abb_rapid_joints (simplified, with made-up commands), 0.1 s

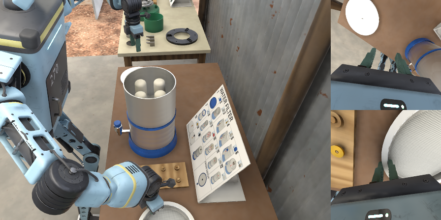R joints 80 51 -114 85 -104 48 9, 417 -364 22, 0 0 -100, 55 -84 0, 14. L joints 115 71 -105 126 92 -85 -99, 359 325 327, 0 0 -100, 44 -90 0, 55. Torso joints 497. Base. Camera 461 -796 962, 3 72 -69, 100 -5 -1
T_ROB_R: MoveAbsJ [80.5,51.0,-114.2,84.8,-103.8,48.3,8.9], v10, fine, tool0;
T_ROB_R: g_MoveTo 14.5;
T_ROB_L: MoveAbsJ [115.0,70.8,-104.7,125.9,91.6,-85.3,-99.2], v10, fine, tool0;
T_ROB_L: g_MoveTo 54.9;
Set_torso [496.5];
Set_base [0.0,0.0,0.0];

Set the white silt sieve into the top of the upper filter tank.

T_ROB_R: MoveAbsJ [83.3,53.5,-113.5,89.4,-103.9,51.5,9.9], v200, fine, tool0;
T_ROB_R: g_MoveTo 0.1;
T_ROB_L: MoveAbsJ [115.0,70.9,-104.7,126.0,91.6,-85.3,-99.2], v10, fine, tool0;
Set_base [0.2,-0.1,0.0];
